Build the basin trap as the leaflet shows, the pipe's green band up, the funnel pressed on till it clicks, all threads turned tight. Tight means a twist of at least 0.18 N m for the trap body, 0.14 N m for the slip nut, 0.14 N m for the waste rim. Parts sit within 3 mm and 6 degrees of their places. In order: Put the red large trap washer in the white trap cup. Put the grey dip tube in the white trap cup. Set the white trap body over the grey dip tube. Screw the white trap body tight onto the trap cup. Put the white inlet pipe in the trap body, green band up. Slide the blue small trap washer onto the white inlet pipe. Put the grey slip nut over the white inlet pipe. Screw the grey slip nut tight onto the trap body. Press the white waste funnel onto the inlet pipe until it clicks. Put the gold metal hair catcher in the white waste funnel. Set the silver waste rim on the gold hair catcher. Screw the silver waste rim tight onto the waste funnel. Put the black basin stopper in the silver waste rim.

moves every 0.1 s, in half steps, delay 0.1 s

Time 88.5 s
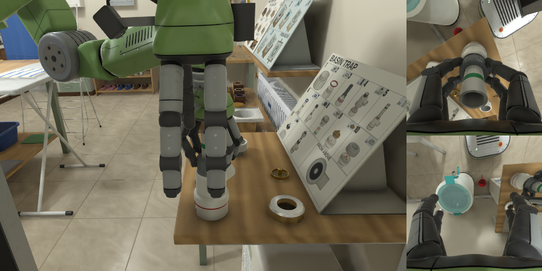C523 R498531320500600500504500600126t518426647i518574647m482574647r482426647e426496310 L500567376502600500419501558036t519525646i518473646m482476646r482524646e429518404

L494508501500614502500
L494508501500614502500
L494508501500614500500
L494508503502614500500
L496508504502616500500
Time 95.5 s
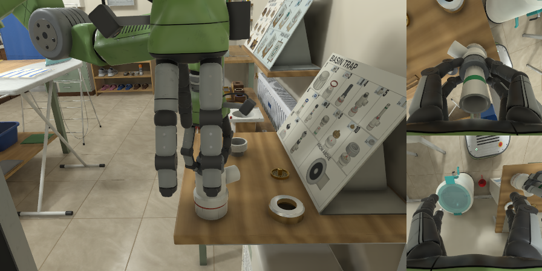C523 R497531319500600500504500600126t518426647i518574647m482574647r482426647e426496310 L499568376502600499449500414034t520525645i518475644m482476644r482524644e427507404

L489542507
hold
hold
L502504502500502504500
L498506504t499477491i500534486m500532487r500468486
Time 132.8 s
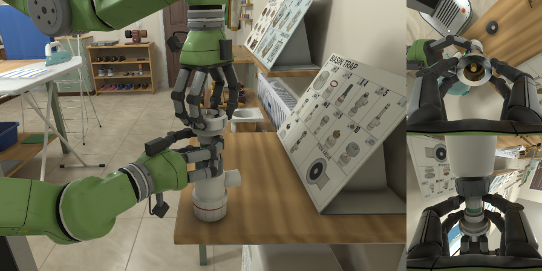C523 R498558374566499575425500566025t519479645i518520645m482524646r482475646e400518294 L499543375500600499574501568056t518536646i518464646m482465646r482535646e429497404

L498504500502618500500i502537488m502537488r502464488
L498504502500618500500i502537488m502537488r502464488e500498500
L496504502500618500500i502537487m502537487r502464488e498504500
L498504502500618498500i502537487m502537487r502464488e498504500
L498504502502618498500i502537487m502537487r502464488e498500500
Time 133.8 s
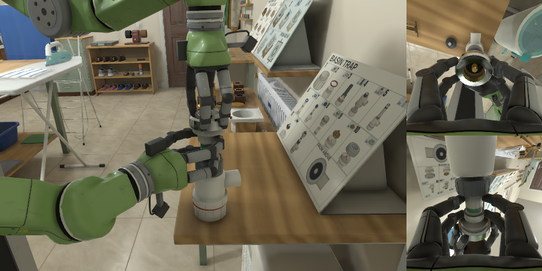C523 R498558374566500575425500566025t519479645i518520645m482524646r482475646e401518294 L499544375500600500517500402056t518536646i518464646m482465646r482535646e429497404

L498502502502590498500i502537487m502537487r502464488e500504500
L498502502502562500500t500480495i501529492m501529492r501472492
L500500502502534500500t500493499i500510499m500510499r500490499
Lt500501500i500499500m500499500r500501500
L498500502t500501500i500499500m500499500
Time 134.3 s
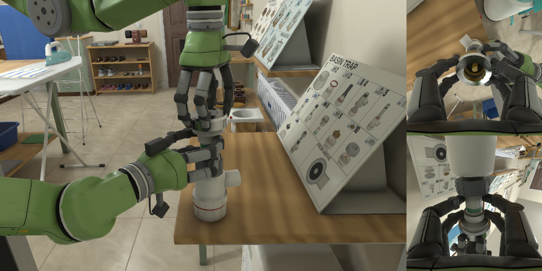C523 R498558374566499575425500566025t519479645i518520645m482524646r482475646e401518294 L499544376500600500450500413057t519536646i518464646m482464646r482536646e429497403

Lt500501500i500499500m500499500r500501500
Lt500502500i500499500m500499500r500502500
L498498500500492500500t500505500i500495500m500495500r500506500
L498498500500454500500t500506500i500494500m500493500r500507500
L498498500500414498500t500504500i500496500m500495500r500504500
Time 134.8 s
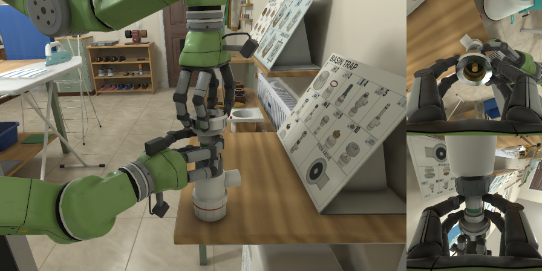C523 R498558374566500575425500566025t519479645i518520645m482524646r482475646e400518294 L499543376500600501451500413065t519540646i518460646m482461646r482540646e429497403

L500500500500392498500
L498500500500388500500
L498500500498388500500
L498498500500388500500
L500498500500388500500e504502498
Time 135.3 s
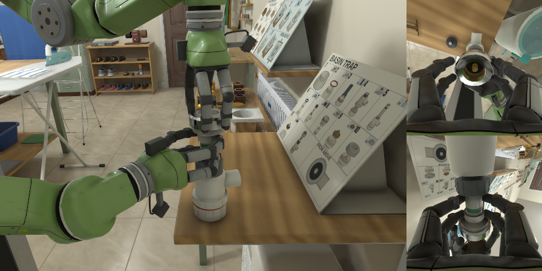C523 R498558374566500575425500566025t519479645i518520645m482524646r482475646e400518294 L499544376500600500539500408072t519544646i518456646m482456646r482544646e430502403

L498500500500388500500e500494500
L498500500500388500500
L498500500500388500500e502504500
L500498500500388500500e500498500
L498500500500388500500e498498500
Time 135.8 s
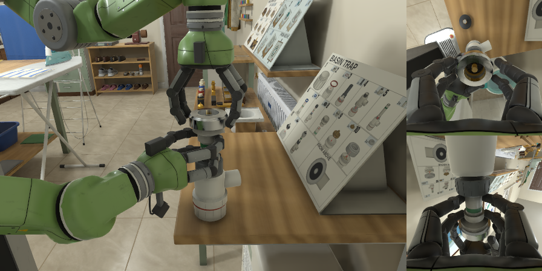C523 R498558374566500575425501566025t519479645i518520645m482524646r482475646e401517294 L499543376500600500597500476072t519544646i518456646m482456646r482544646e431503403

L498500500500388500500e500502500
L500498500500388500500e500502500
L500498502500388500500e500500500
L498500502500388500500e498500502
L498500500498388500500e498502500
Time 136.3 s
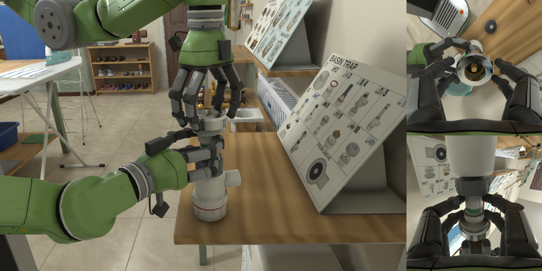C523 R498558374566500575425500566025t519479645i518520645m482524646r482475646e401517294 L499543376500600500563500578072t519544646i518456646m482456646r482544646e431503403

L498500500498388500500e500502500
L500498502500386500500e500502500
Rr500545474 L500498502500388500500e500500500
L498500500500388500500e500500500
L498500500500388500500e500500500
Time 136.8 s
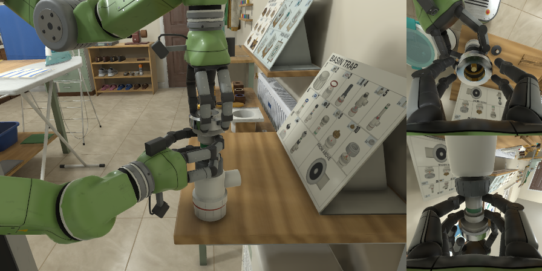C523 R498558374566500575425500566025t519479645i518520645m482524646r482475646e401517294 L499543376500600500466500594072t519544646i518456646m482456646r482544646e431503403

L498500502500388500500e500500500
L498498502500388500500e498500500
L498498502500388500500
L498498500500390500500t500497500i500503500m500503500r500497500e502512498
L498500500500388498500t500491500i500508500m500509500r500491500
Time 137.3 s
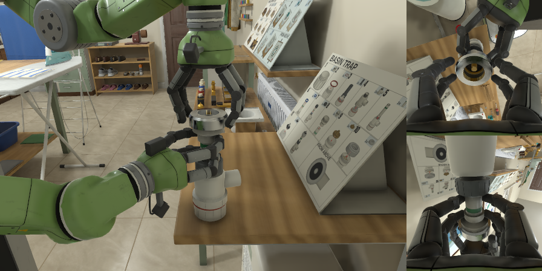C523 R498558374566500575425500566025t519479645i518520645m482524646r482475646e401517294 L499543376500600500402500519072t519544646i518456646m482456646r482544646e431504403

L498500500500396498500t500496500i500505500m500505500r500495500
L498500500498434500500t500486499i500521497m500521497r500479497
L498500500500474500500t500499500i500502500m500502500r500498500
L498500500500496500500t500486498i500520496m500520496r500480496
Lt500473493i500538488m500538488r500462488
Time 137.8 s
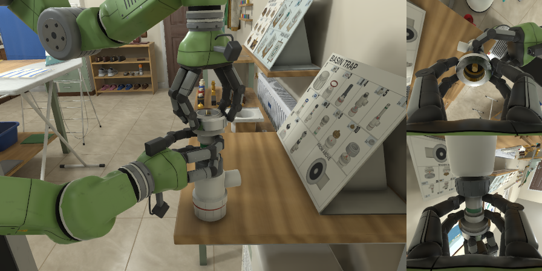C523 R498558374566500575425500566025t519479645i518520645m482524646r482475646e401518294 L499544376501600500413501450059t519537646i518463646m482463646r482537646e432507402

Lt500465488i500548479m500549479r500452479
L498502502i500547480m500548480r500453480
Lt499469490i500544483m500545483r500456483
Lt498471491i500542484m500542484r500458484
Lt498473492i500540486m500541486r500460486
Lt499473492i500539486m500540486r500461486
L500500500500502500500t499474492i500538487m500539487r500462487
L500502500500516500500m500538487r500463487
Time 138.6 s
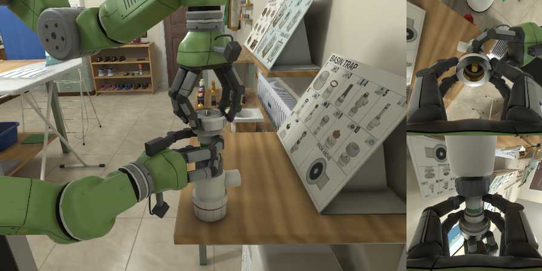C523 R498558374566500575425501566025t519479645i518520645m482524646r482475646e401518294 L499544376501600500413501451055t519535646i518464646m482464646r482535646e432508402

L498504500500534500500t499474493m500538488
L498504502500566500500
Re500502500 L498504502500596500500e492480503
L498504500500612500500
L498504500500614500500
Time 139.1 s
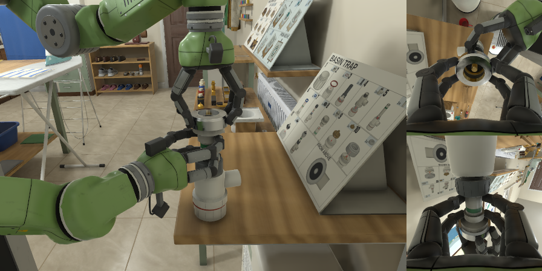C523 R498558374566500575425500566025t519479645i518520645m482524646r482475646e401518294 L499544376500600500400500494056t519536646i518464646m482464646r482535646e431505403

L498504500500614500500
L498504500500614500500
L498504500502614500500i500537488r500463488
R498498502498500500500e500502500 L498504502502614500500e496474502
Re502496498 L498504502502614500500e496484502
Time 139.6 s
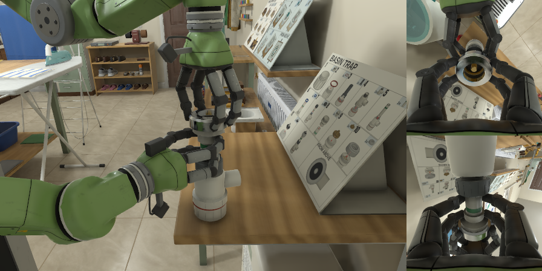C523 R498558374566500575425500566025t519479645i518520645m482524646r482474646e401518294 L499544375501600499444501583056t519536646i518464646m482464646r482535646e430500403

L498504500502614500500
L498504500502614500500e502500498
Rt500526488m500457477 L498504502502614500500
L498504502502614500500e502500498
L498504500502614500500e502502498
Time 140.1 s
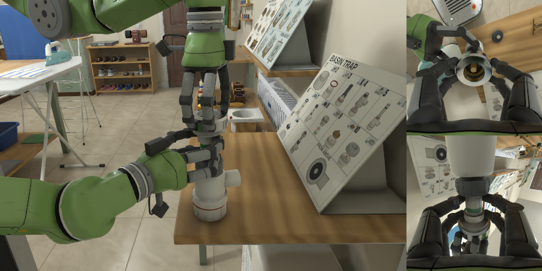C523 R498558374566500575425500566025t519479645i518520645m482524645r482474646e401518294 L499544375500600499542501591056t519536646i518464646m482464646r482535646e429498404

R500498500 L498504500502616498500
L498504502502614498500e500498500
Re502496500 L498504502502614498500e500504500
L498504502502614498500e500506500
L498504502502614498500e498504500
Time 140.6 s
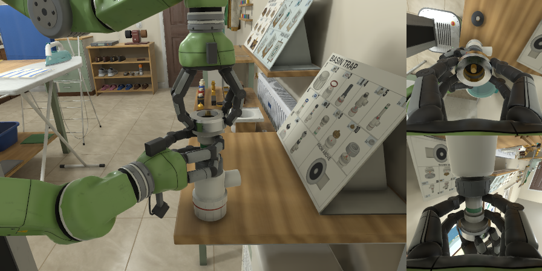C523 R498558374566500575425500566025t519479645i518520645m482524645r482475645e400518294 L499544375500600499599501511056t519536646i518464646m482464646r482535646e429497404

L498504502502616498500e498504500
L498504502502614498500
L498504502502614498500e498500502
L498504502500616500500e498506500
L498504502500614500500e498506500
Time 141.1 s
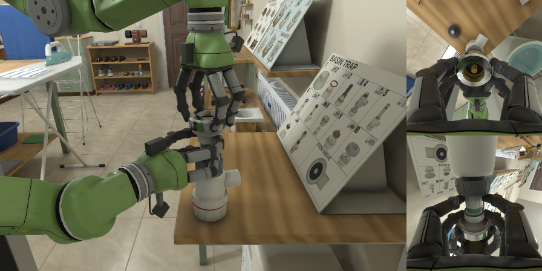C523 R498558374566500575425501566025t519479645i518520645m482524646r482475645e400518294 L499544375500600500560500420056t519536646i518464646m482464646r482535646e429497403

L498504502500614498500e496502502
L498504502500610498500e496504502
Re502496500 L498504502500588500500
L498502502502560500500t500480495i500528492m500529492r500472492
L498500502500532500500t500493499i500510499m500510499r500490499
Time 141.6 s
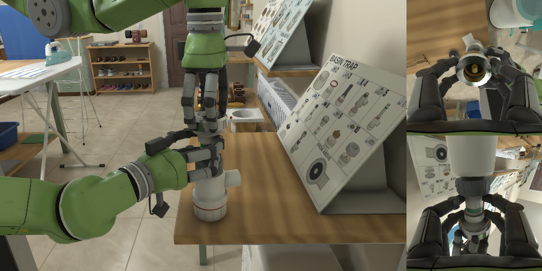C523 R498558374566500575425501566025t519479645i518520645m482524646r482475645e400518294 L499544376500600500469500405056t519536646i518464646m482464646r482535646e429497404

L498500502500512498500t500501500i500499500m500499500r500500501
Li500499500m500499500r500501500
Lt500501500i500499500m500499500r500501500
L498500500500500500500t500502500i500499500m500498500r500501500
L498498500500492500500t499505500i500495500m500495500r500506500
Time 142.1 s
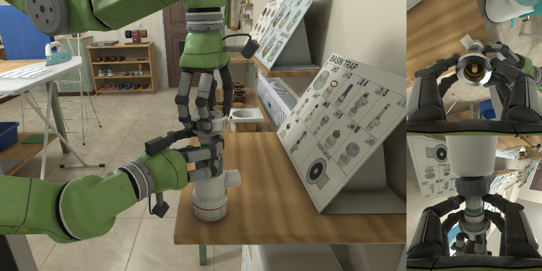C523 R498558374566500575425501566025t519479645i518520645m482524646r482475645e401518294 L499544376501600500456501410061t519538646i518461646m482461646r482538647e429496404

L498498500500454500500t499506500i500494500m500494500r500507500
L498498500500410500500t499504500m500496500r500505500
L498500500500388500500i500498500
L500500500500384500500
L498500500500384500500
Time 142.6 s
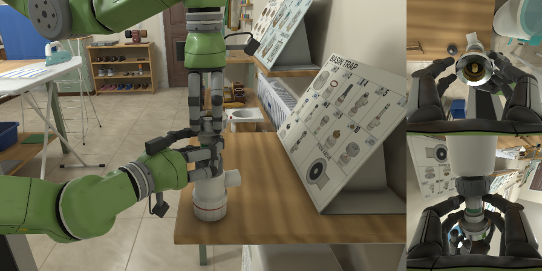C523 R498558374566500575425501566025t519479645i518520645m482524646r482475645e401518294 L499544376500600501508500400072t518544646i518456646m482456646r482544647e429499403

L498498500500384500500
L498498500500384500500
L498500500500384500500t500497500i500503500m500503500r500497500e504510498
L500500500500384500500t500491500i500509500m500509500r500492500e500500500
L498500500500392500500t500496500i500505500m500505500r500495500e500498500
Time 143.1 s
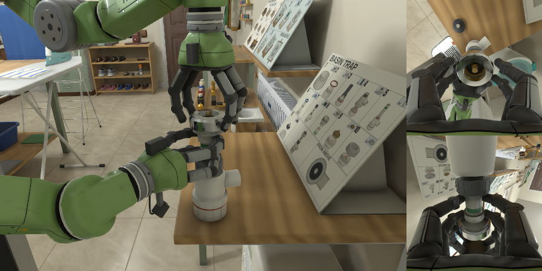C523 R498558374566500575425501566025t519479645i518520645m482524646r482475645e401518294 L499544376500600500591500459071t518543646i518456646m482456646r482544647e431504403

L498500500500432500500t500486498i500521497m500521497r500479497
Re500502500 L498500500500474500500t500474494i500536489m500536490r500464489e498494502
Lt500465488i500547481m500547481r500452480
Lr500454481
L498500500t500467489i500544482m500544482r500455482
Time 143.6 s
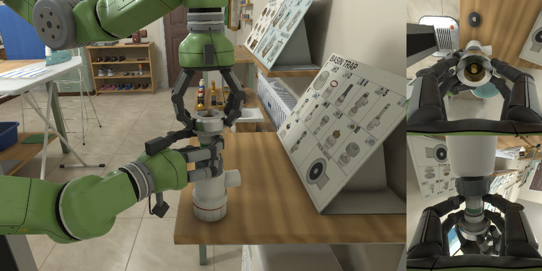C523 R498558374566500575425501566025t519479645i518520645m482524646r482475645e400518294 L499544375500600500599500510056t518537646i518465646m482465646r482536646e431503403

L498500500500502500500t500469490i500543483m500543483r500457483
L498502502500516500500t500470491i500542484m500542484r500459484
L498504502500534500500t499471491i500541485m500541485r500460485
L498504502500562500500t499471492i500540486m500540486
L498504502500586500500t499472492r500461486
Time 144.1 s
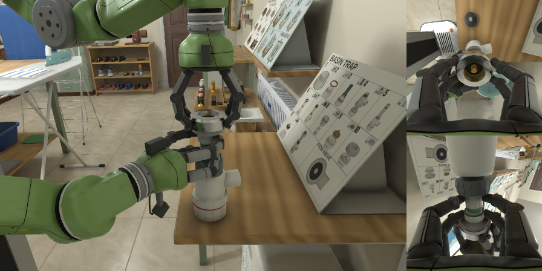C523 R498558374566500575425501566025t519479645i518520645m482524646r482475645e401518294 L499544375500600500600500498056t519536646i518464646m482465646r482535646e430502403

L498504502500598500500
L498504502500600500500
L498504502500600500500
L496504502502594500500
L496504502502560500500
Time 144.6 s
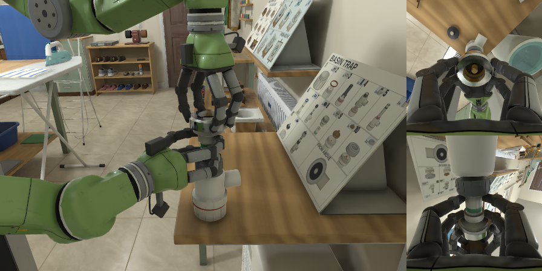C523 R498558374566500575425500566025t519479645i518520645m482524646r482475645e401518294 L499545375500600500558500419056t519536646i518464646m482465646r482535646e429498403

hold
L498504502500504500500
hold
hold
L498504502502512502500e504506498
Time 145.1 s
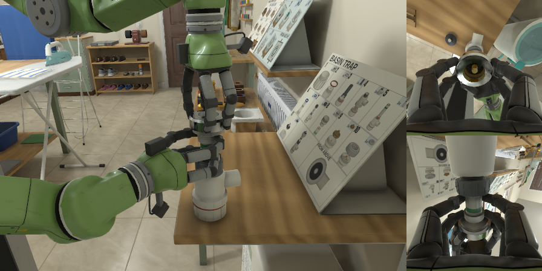C523 R498558374566500575425500566025t519479645i518520645m482524646r482475645e401518294 L499545375501600500542499409056t519536646i518464646m482465646r482535646e429497404

L498504502502524502500
L498504502502530500500
L498504502502530500500
L498504502502530502500e502500500
Re502496500 L498504502502530502500
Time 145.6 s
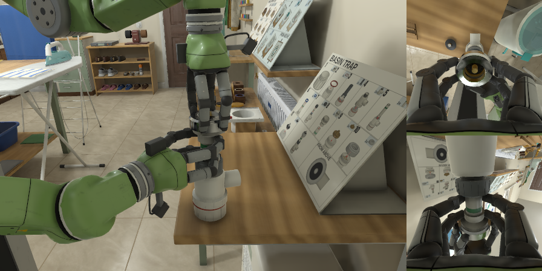C523 R498558374566500575425500566025t519479645i518520645m482524646r482475645e400518294 L499545375501600500522500402056t519536646i518464646m482465646r482535646e429497404

L498502502502530500500e502510500
Re500496500 L498504502502532500500
L498504504502532500500
L498504504502530500500
Ri501461477m501456476r501545474 L498504502502522500500i501539486m501539486r501461486
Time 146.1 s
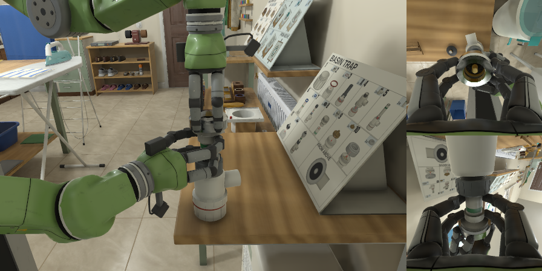C523 R498558374567500575425500567025t519479645i518520645m482525646r482475645e401518294 L499545376501600500495500400056t519536646i518464646m482465646r482535646e429497404

L498502502502516502500
L498502502502512502500
Rt499525489i501460477m501455476r501544475 L498502502502512500500e500504500
Ri501460477m501455476r501544475 L498502502502512500500
Ri501460477m501455475r501544475 L498502502502512500500
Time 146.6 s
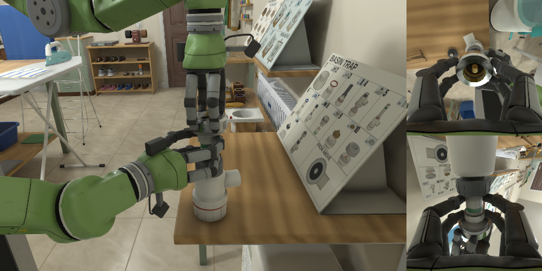C523 R499558374567500574426500567025t518480645i518520645m482525646r482475645e401518294 L499545376501600499483500402056t519536646i518464646m482465646r482535646e429497404

L498502502502512500500e500506500
Re502496502 L498502502502512500500
Ri501459476m501454474r501543476 L498502502502512500500e502504498
R498500500500500500500 L498500500500500500500i501539486m501539486r501461486
Li501539486m501539486r501461486
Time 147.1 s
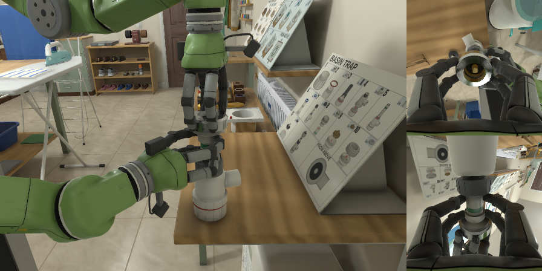C523 R499558374567500574426500567025t518480644i518521646m482526647r482476644e401518294 L499545376501600499475499403056t519536646i518464646m482465646r482535646e429498404

Li501539486m501539486r501461486
Li501539486m501539486r501462486
Li501539486m501539486r501462486
Rt500523490i501460477m501455475r501541479 Lt499474493i501537488m501537487r501463488
R498498502t500511496i501479492m501476492r500521493 Lt500487498i501519496m501519496r501481496
Rt500499500i500499500m500500501r500501500 Lt500501500i500500501m500500501r500500501
Ri500501500m500501500r500499500 Li500499500m500499500r500501500
Rt500499500i500501500m500501500 L498500502t500501500i500499500m500499500r500501500
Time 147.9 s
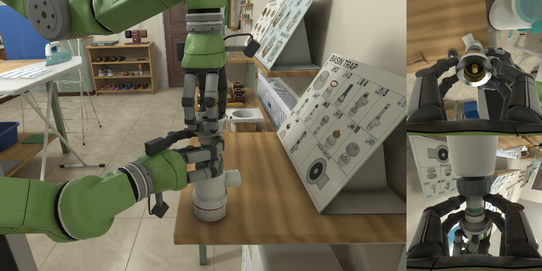C523 R499558374567500574426500567026t518480645i518521646m482526647r482476644e400518293 L499545375501600499477499403057t519537646i518464646m482464646r482536646e429498404

Rt500499500i500501500m500501499r500499500 Lt500502500i500499500m500499500r500501500
Rt500497500i500502499m500502499r500498500 Lt500503500i500498500m500498500r500502500
Rt500488501i500512500m500508499r500489501 Lt500506500i500494500m500494500r500507500
Rt500488501m500510499r500488501 Lt499504501r500506500
Rm500507500r500491502 Li500497500r500504500
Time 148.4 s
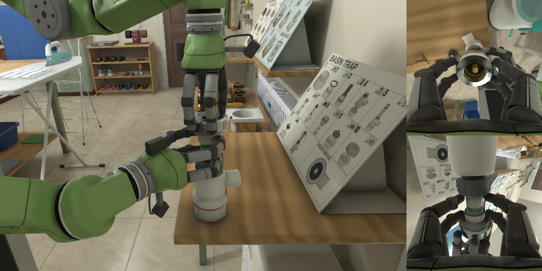C523 R499558374567500574426500567038t518473645i518527646m482531647r482471645e400518294 L499545376500600499477499403067t519542646i518459647m482460647r482540647e429498404

Rm500501500r500498501 Lr500501500
L500498500
Rr500502500
Rt501499501
hold
L498490500
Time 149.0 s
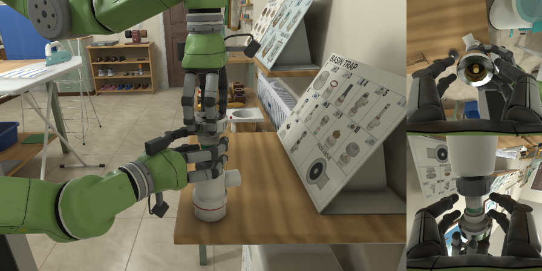C523 R499558374567500574426500567056t518464646i518536646m482536647r482464646e400518294 L499544376500600499477499403072t518544647i518456647m482456647r482544647e429498404

L498476500i500501500m500501500
R493498493 L498458500500496502500t500494500i500506500m500506500r500494500e510488497
R483498485 L498440504500492504500t500488500i500512500m500512500r500488500e517484493
R468500471e488494499 L497442514500490504500t500488500i500512500m500512500r500488500e512476497
R456500456e446482503 L492458527500492504500t500488500i500512500m500512500r500488500e502474504
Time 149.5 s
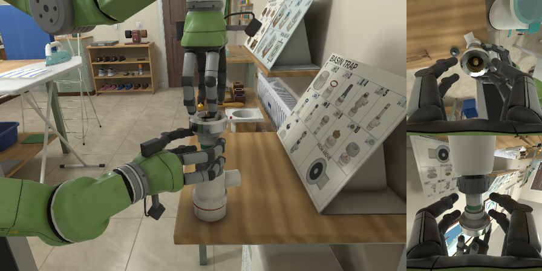C523 R496558372567500574426500567056t519464647i518536646m482536647r482464646e399517293 L499534376499600499481499402056t518536647i518464647m482464647r482536647e431496403

R440500451e433478506 L484484551499492506500t500489500i500511500m500512500r500488500e487488513
R429500456e433472504 L480504573499488508500t500490498i500514497m500514497r500486497e478500518
R424498468e442468495 L477516588501486508500t500498500i500502500m500501500r500498500e472504518
R422500475e452468470 L474522596501486508500t500496499i500504499m500504499r500495499e471504516
R435498483e479474440 L480520577501488506500t500487496i500517494m500517494r500482494e477504510
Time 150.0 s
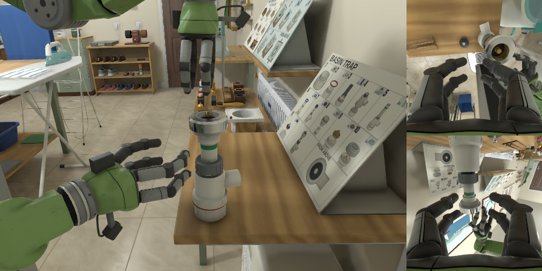C523 R480558361567501574426500567056t519464647i518536646m482536647r482464646e383510293 L494533393494600498491497400029t518523646i518478646m482478646r482522646e427494406

R455500486e506482424 L488516543502492504500t501500500i500500501m500500501r500500501
R475494484502500496500e492486479 L496514520t500505501r500506502
R479498484e454490574 L499514514502498502500t500507502
R475504492500500500500e441488628 L497512518502496502500
R470506503e458488623 L494512522502496502500i500498500
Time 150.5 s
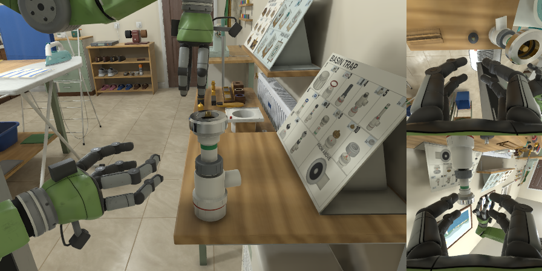C523 R470557356568499574426501568056t519464647i518536646m482536647r482464646e377505289 L492537402491600498497497400027t518522646i518479647m482478647r482521646e423495408

R458504502500498502500e467488553 L495530518502496504500e500500500
R442502493e486494503 L499560506499492506500e504534500
R441502485e489484485 L503584492501488506500e506550501
R455500482e495482488 L505596486501484506500e506544499
R475500488e499488488 L505604486501484506500e508540499
